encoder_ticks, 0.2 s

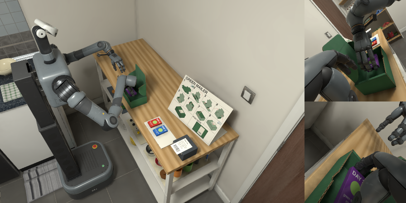R joints 28 36 -41 111 60 -65 -40, 519 -20 940, 22 2 -98, 0 100 2, 86, tips 17 -4 124, 28 99 125, 6 99 124, -17 94 121. L joints 10 44 -6 116 89 -70 -43, 513 168 1019, 11 -33 -94, -30 89 -35, 83, tips 17 3 124, 28 -96 124, 6 -96 125, -13 -40 66. Torso joints 745. Base. Camera 48 -1223 2113, 34 62 -71, 87 -48 0
2369,2452,1578,3307,2726,1303,1593,86,17,-4,124,28,99,125,6,99,124,-17,94,121,2157,2550,1979,3370,3058,1250,1554,83,17,3,124,28,-96,124,6,-96,125,-13,-40,66,745,0,0,2048

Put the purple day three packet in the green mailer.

2363,2429,1554,3255,2706,1343,1569,72,18,2,125,28,95,126,6,95,125,-17,94,121,2156,2550,1980,3370,3058,1250,1554,83,17,3,124,29,-97,124,6,-97,125,-13,-40,66,745,0,0,2048
